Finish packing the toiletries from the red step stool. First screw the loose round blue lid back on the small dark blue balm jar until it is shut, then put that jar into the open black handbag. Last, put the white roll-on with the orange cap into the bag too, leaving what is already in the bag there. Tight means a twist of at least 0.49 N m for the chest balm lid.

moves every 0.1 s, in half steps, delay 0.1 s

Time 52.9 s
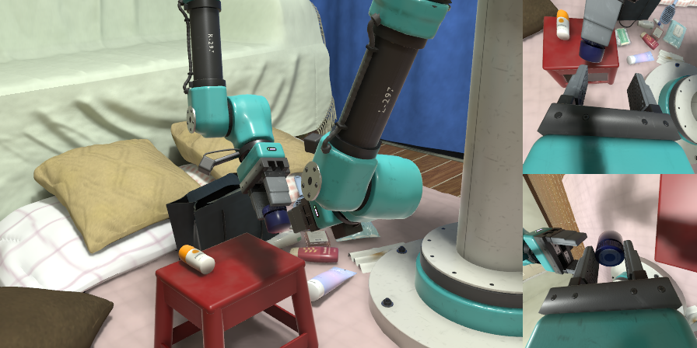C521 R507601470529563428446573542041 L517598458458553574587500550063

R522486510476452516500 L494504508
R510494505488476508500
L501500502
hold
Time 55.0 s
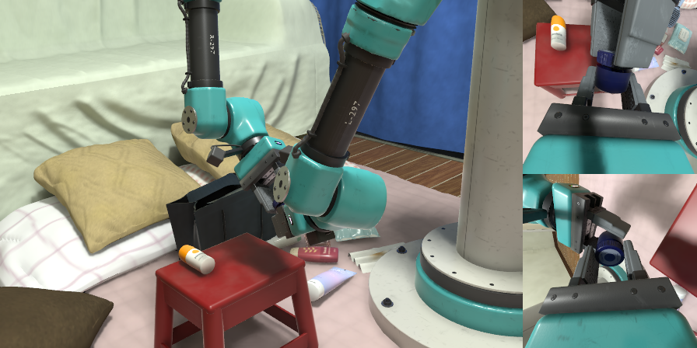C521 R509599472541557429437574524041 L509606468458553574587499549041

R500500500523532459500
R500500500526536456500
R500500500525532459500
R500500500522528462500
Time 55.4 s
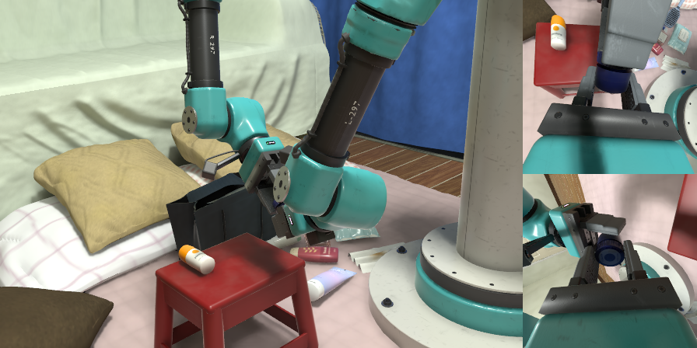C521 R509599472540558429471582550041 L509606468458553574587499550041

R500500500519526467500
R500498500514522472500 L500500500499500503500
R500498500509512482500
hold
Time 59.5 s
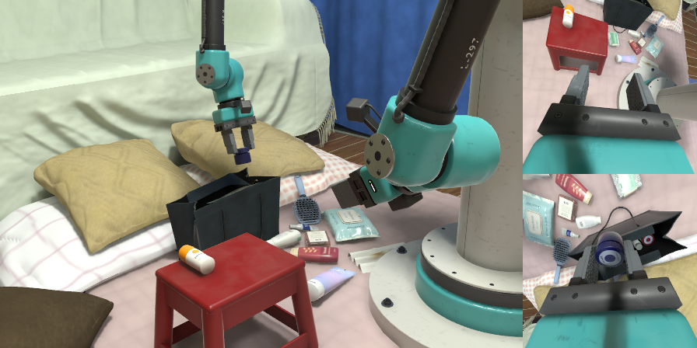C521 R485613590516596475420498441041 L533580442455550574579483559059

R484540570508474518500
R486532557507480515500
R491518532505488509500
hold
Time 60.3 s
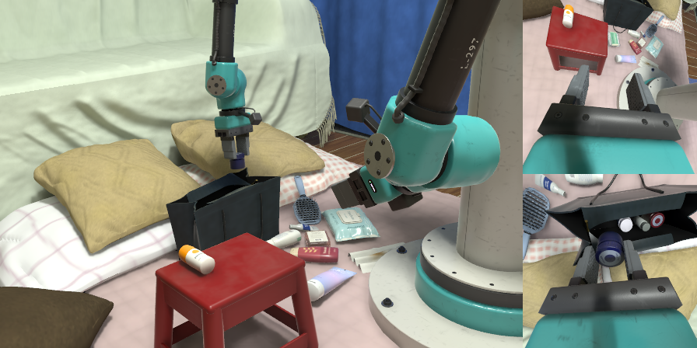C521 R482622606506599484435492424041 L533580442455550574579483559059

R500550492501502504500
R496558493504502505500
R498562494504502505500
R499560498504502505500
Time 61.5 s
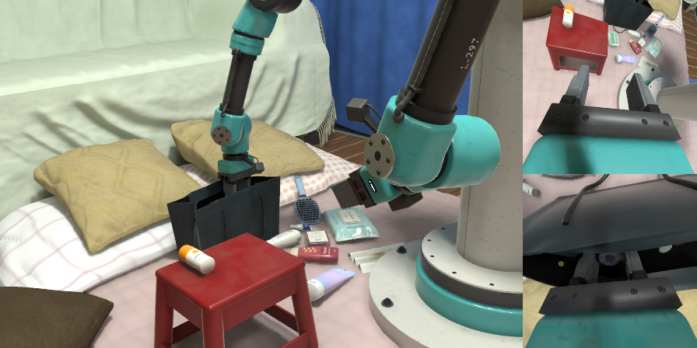C521 R481652604499600492434494425041 L533580442455550574579483559059

R501516497
hold
hold
R502500499
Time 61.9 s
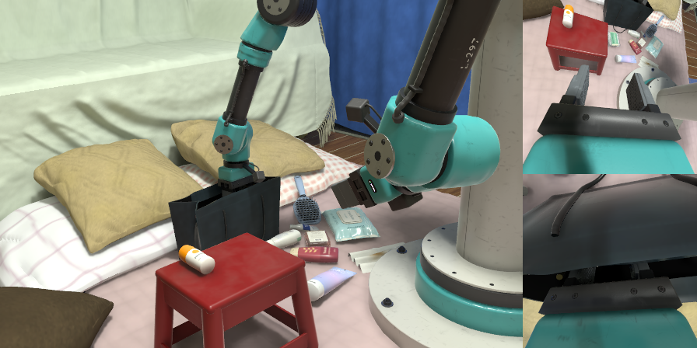C521 R480656603497600495435494425051 L533580442455550574579483559059

R503488501497500499500
R503472501494500495500
R503454503492500496500
R505438503491500497500
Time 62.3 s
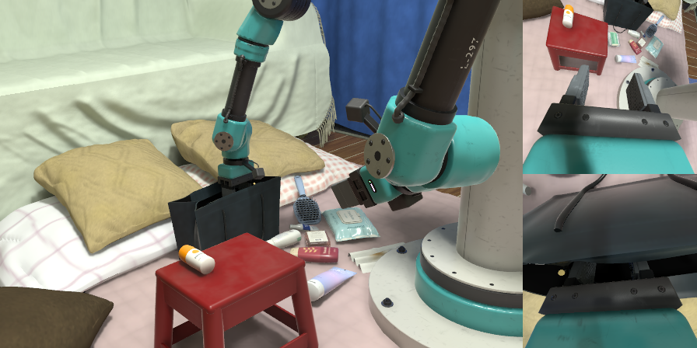C521 R481653603499600493435494425051 L533580442455550574579483559059

R504426505491500497500
R503420503492500496500
R500418487491500492500
R497420463490500488500
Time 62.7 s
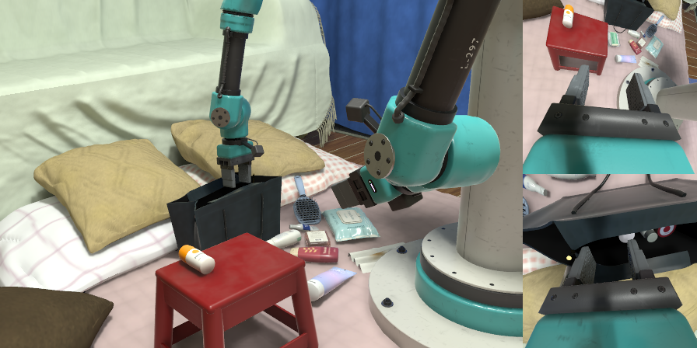C521 R481637604501599487434491425052 L533580442455550574579483559059

R490438428490502488500
R486456395488502487500
R483468380488502487500
R481470380489502487500
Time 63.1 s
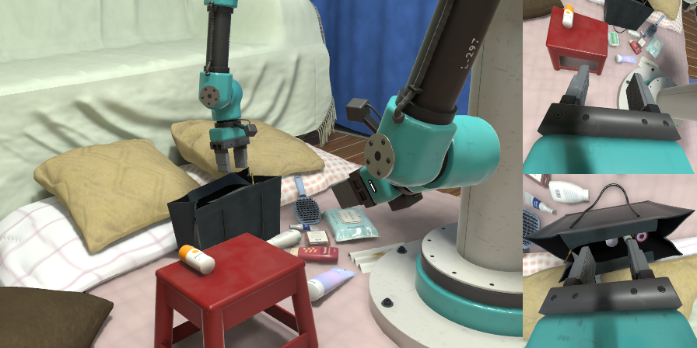C521 R479626590508598480433491426052 L533580442455550574579483559059

R481472380490502488500
R480470376489502491500
R482472382489502491500
R480472378491502490500
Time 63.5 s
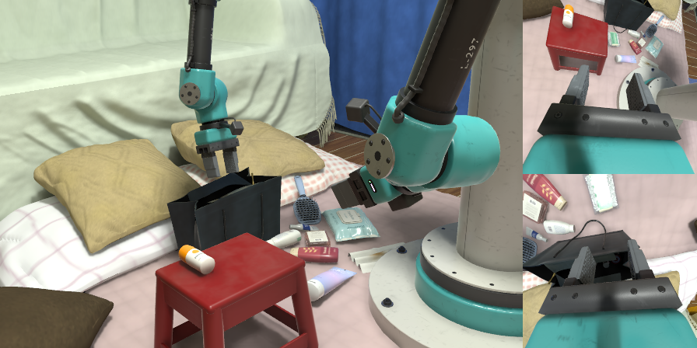C521 R475619564516595473431491428052 L533580442455550574579483559059

R481476380491502492500
R479476381490502495500
R480480383491504497500
R479484381491504497503
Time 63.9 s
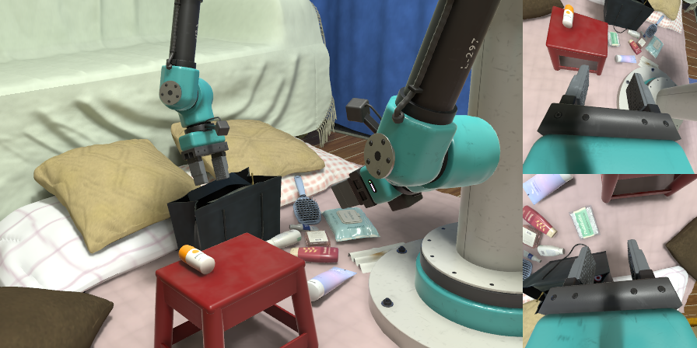C521 R470613535520592466429490430052 L533580442455550574579483559059

R481490386491502499500
R480496391490502501500
R481506393490504503500
R480514397491506505503
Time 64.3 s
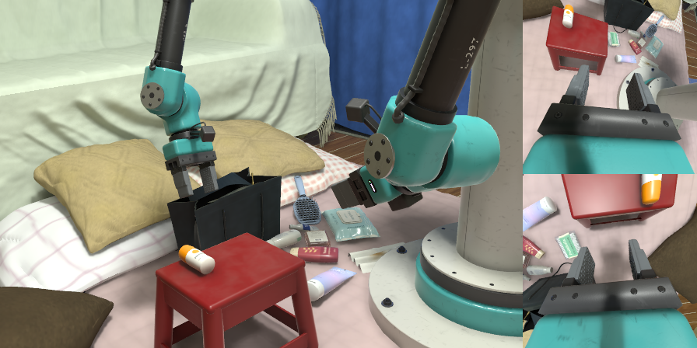C521 R465612511520589460428486432055 L533580442455550574579483559059

R482516409492504507500
R487516431494504506500
R492510461
hold
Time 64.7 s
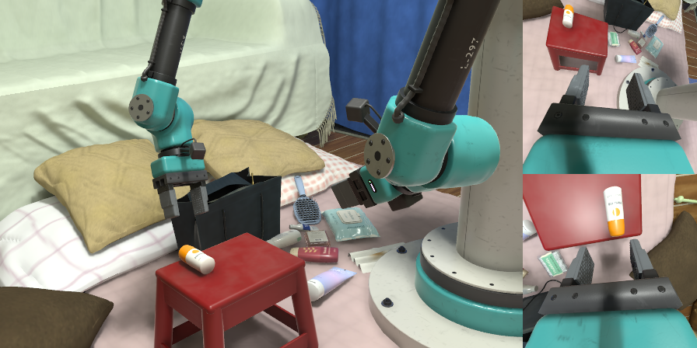C521 R462615493516588455426480436058 L533580442455550574579483559059

hold
hold
hold
R501504497510498499500
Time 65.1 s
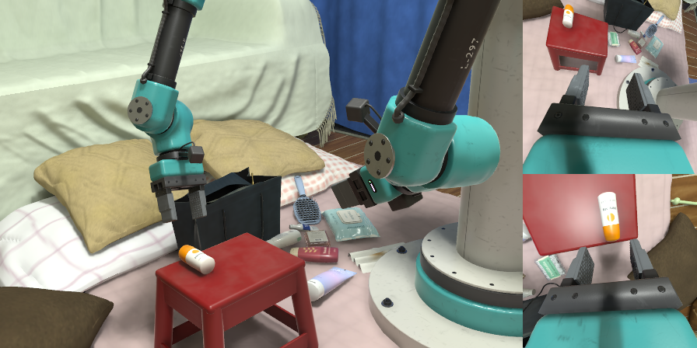C521 R462615493515588455426480436058 L533580442455550574579483559059

R500508494522498497495
R500510485531500499500
R499512484534502502497
R498520482533504504500
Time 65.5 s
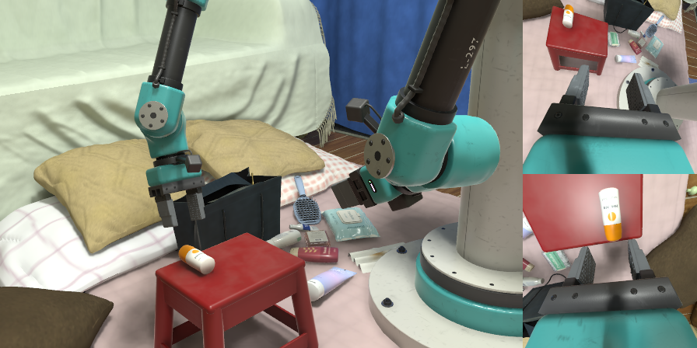C521 R461617491516595473426493433050 L533580442455550574579483559059

R500528481529504506500
R502534485518502505500
R505538490
R505540494503502501500
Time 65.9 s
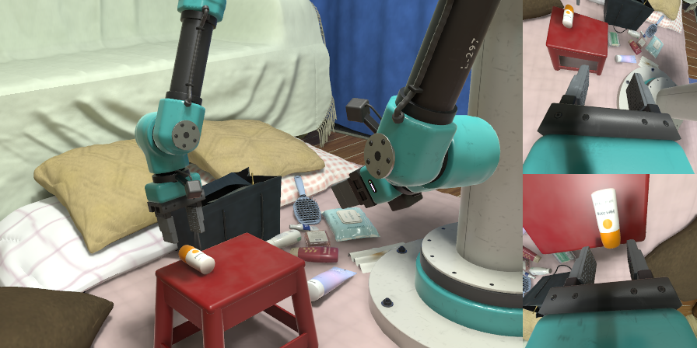C521 R462624487514598486425501434050 L533580442455550574579483559059

R505538494501502502497
R505534494
R503528495499500503460
R501516497499500503460
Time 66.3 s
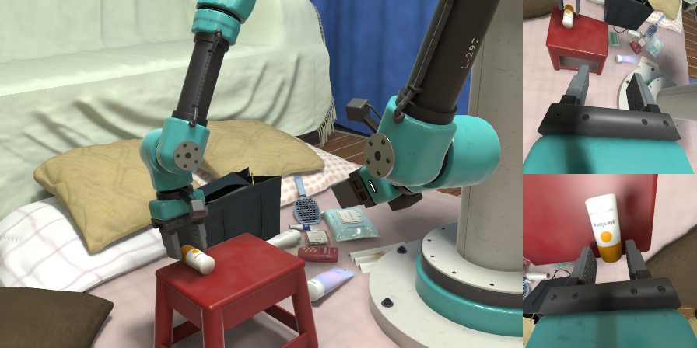C521 R463631486513598486425500434038 L533580442455550574579483559059

R500506500500500500462
hold
R502500499
R502484499501498497500
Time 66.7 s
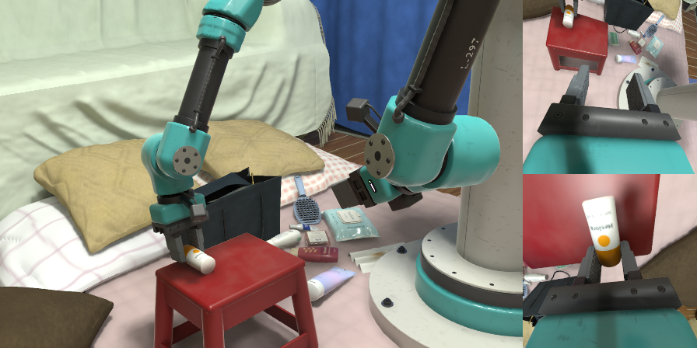C521 R463632486513598486425500434032 L533580442455550574579483559059

R503464501502494493500
R502448512499488490500
R505442528496480489500
R506452565493466492500
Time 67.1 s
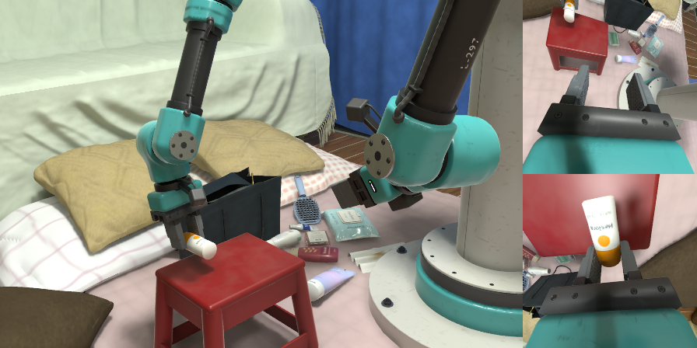C521 R463624488518597486429504429032 L533580442455550574579483559059

R509468602486450496500
R512482624481444500500
R510486625480446504500
R511488627480446509500
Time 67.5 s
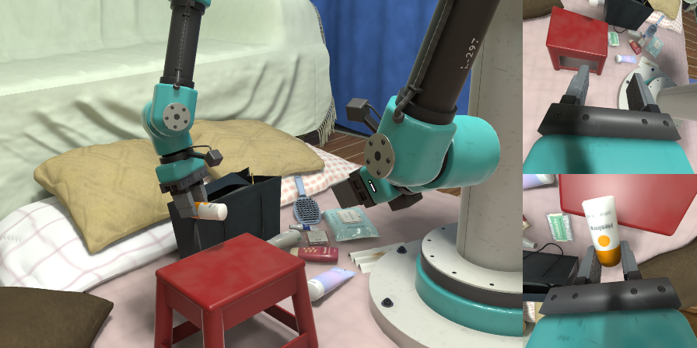C521 R466617513525595483463493407032 L533580442455550574579483559059

R510490625478446511500
R508492625481448514500
R506492626483448518500
R508494625485448519500
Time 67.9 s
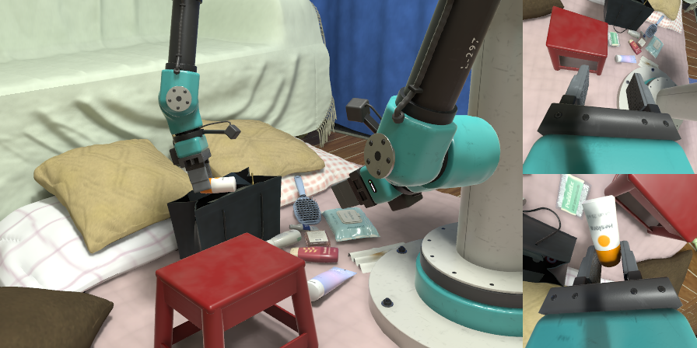C521 R468615540521595478503477403032 L533580442455550574579483559059

R509496621487452519500
R506500620490454520500
R505504616493456523500
R506512607496460522500
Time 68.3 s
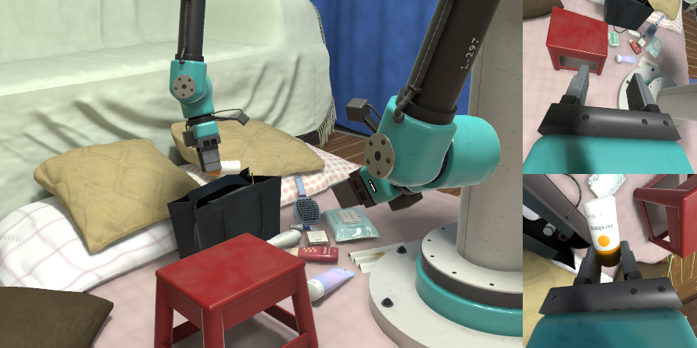C521 R469615562515596477536473411032 L533580442455550574579483559059

R506518599500464521500
R504526593502468520500
R504536591504472520500
R502538579505478515500
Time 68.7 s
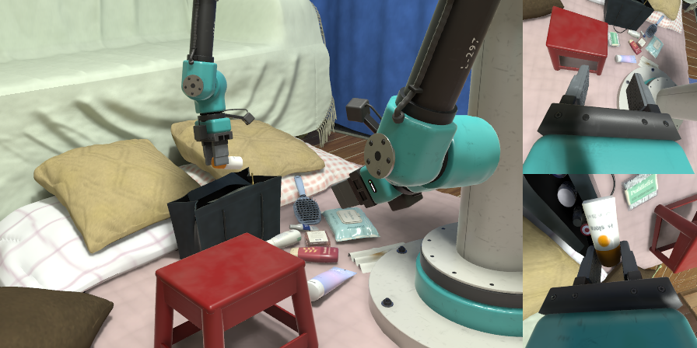C521 R471619584505598480561481423032 L533580442455550574579483559059

R500530561506484513500
R501516535505490509500
R502508514
hold
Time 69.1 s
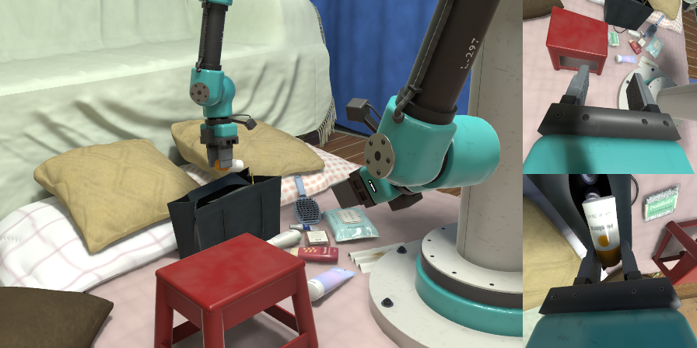C521 R471625594500599483570488430032 L533580442455550574579483559059

hold
R499516498
R498532501503502501500
R500548500505502503500
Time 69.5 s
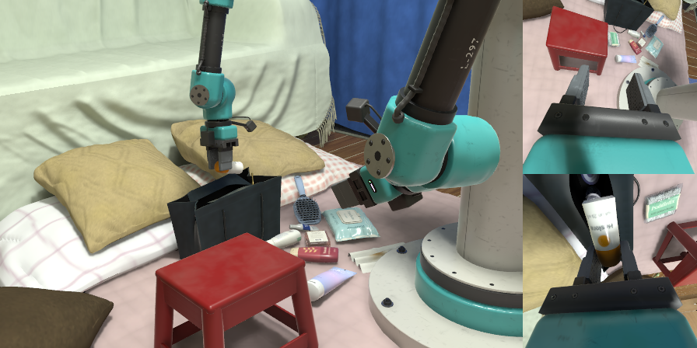C521 R471627594500599483570488430032 L533580442455550574579483559059

R499556503506500505500
R501560502506500505500
R499558503506502506500
R499558504506502506500
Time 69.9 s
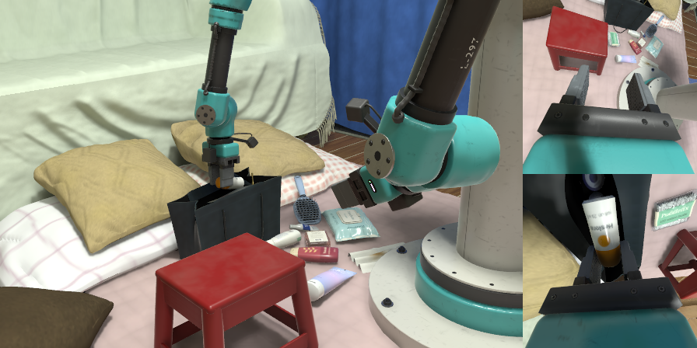C521 R471639595497599487570493429032 L533580442455550574579483559059

R502556508506502506500
R509546514506500506500
R514534519506500505500
R517524522
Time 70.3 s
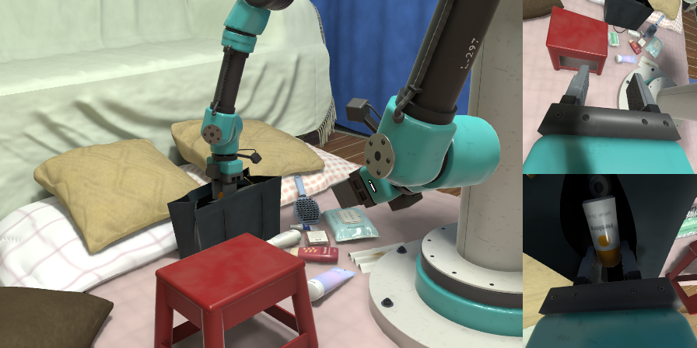C521 R472650597493599491570499428032 L533580442455550574579483559059

R520520523504500501500
R519518526
R520518523
R517514520503502501500
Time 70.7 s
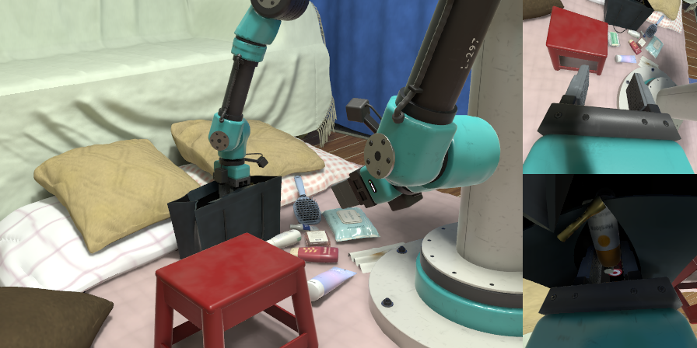C521 R477654602492599494570501428032 L533580442455550574579483559059

R514512517503502501510
R507506510
hold
hold
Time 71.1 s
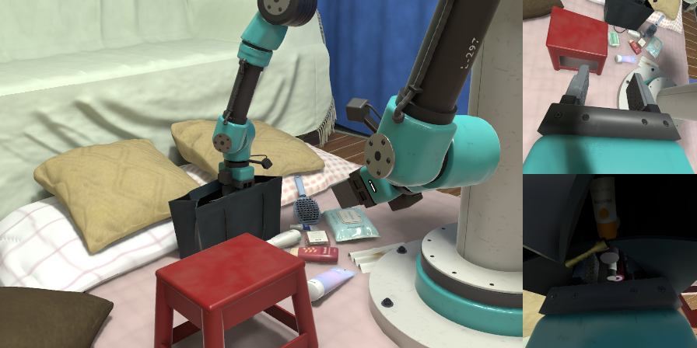C521 R479656604491599495569502428041 L533580442455550574579483559059

R502500499
R502490499497498497500
R502476499494498495500
R500458500492500496500
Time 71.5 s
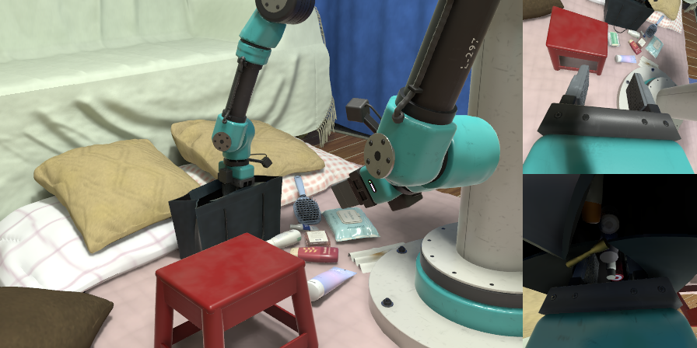C521 R479654604493600493570500428041 L533580442455550574579483559059

R501442497492500494507
R501428497492498494500
R501420497492498494521
R502412499493498492500
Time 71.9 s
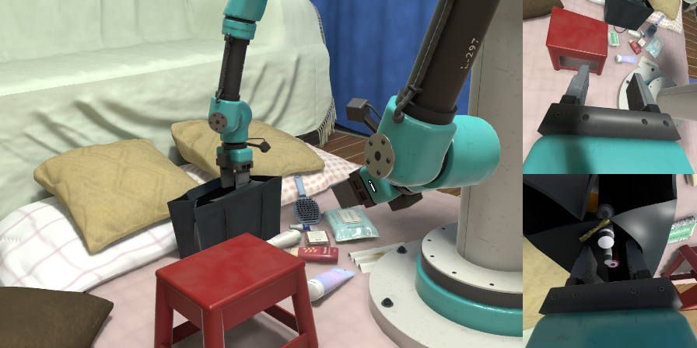C521 R479642604496599488570494429052 L533580442455550574579483559059

R501404497493496490518
R501416497493496490500
R501434497495496491500
R501464497
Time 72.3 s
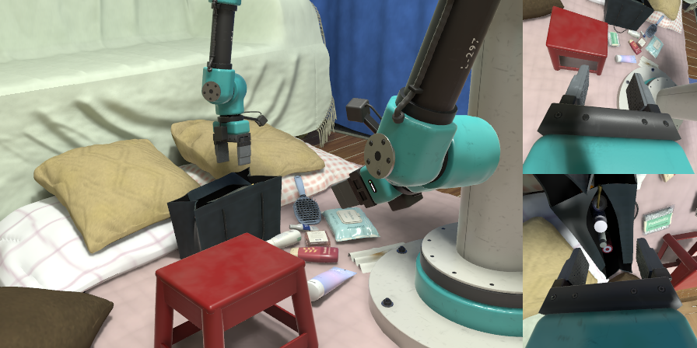C521 R479622604503599483571486431075 L533580442455550574579483559059

R502488499
R502498499
hold
hold
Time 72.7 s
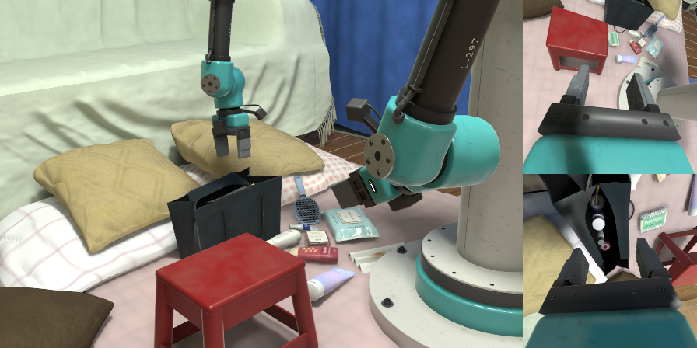C521 R480621604504598483571485432075 L533580442455550574579483559059

hold
hold
hold
hold
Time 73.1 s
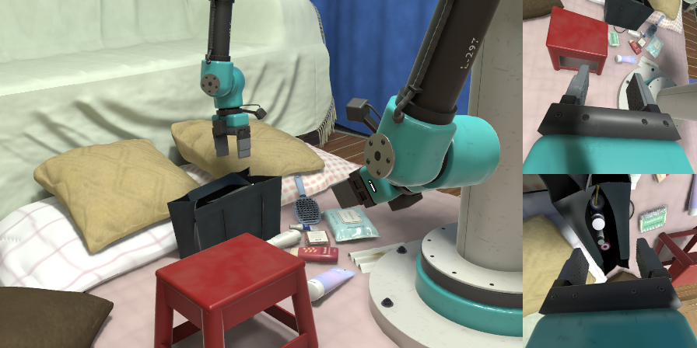C521 R480621604504598483571485432075 L533580442455550574579483559059

hold
hold
hold
hold
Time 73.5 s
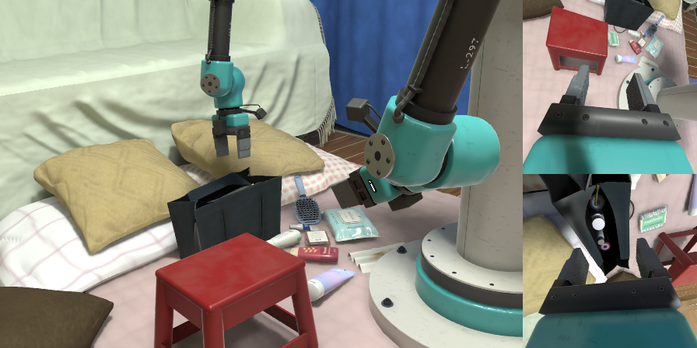C521 R480621604504598483571485432075 L533580442455550574579483559059

hold
hold
hold
hold
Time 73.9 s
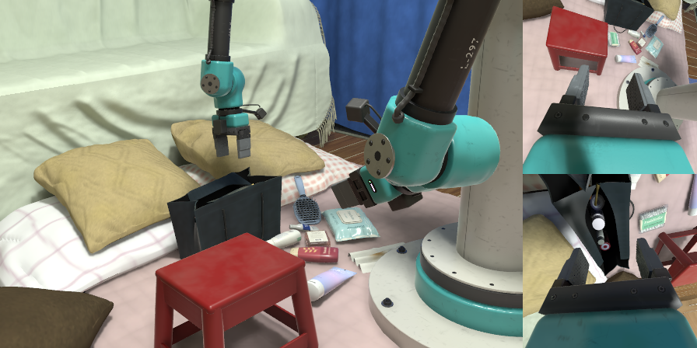C521 R480621604504598483571485432075 L533580442455550574579483559059

done
